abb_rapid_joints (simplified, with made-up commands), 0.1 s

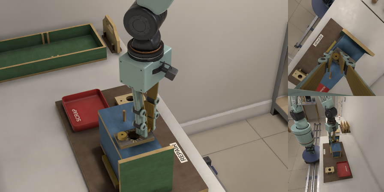R joints 41 27 128 0 26 18, 467 -377 206, 0 0 -100, 85 52 0, 24. Torso joints 163. Camera 834 547 1094, -29 -73 -62, -93 37 0
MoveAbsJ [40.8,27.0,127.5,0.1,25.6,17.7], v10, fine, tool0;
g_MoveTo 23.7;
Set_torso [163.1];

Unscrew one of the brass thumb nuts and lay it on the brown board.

MoveAbsJ [40.8,27.0,127.5,-0.1,25.6,-2.1], v10, fine, tool0;
g_MoveTo 9.4;
